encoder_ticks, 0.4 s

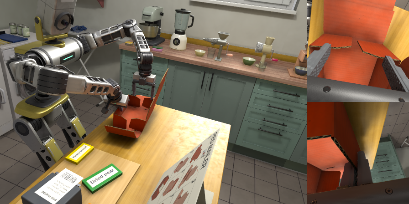R joints 104 31 -117 112 -69 34 -26, 383 13 53, -2 58 -81, -100 -4 0, 2. L joints 117 31 -123 97 -68 70 -34, 457 146 87, 0 0 -100, 100 1 0, 91. Torso joints 380. Base. Camera 773 -940 648, -20 86 -47, 96 28 10
3230,2406,720,3317,1257,2440,1749,2,3378,2404,648,3156,1270,2847,1663,91,380,0,0,2048

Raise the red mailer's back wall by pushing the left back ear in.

3227,2398,703,3310,1240,2422,1778,0,3361,2407,634,3177,1250,2821,1680,91,379,0,0,2048
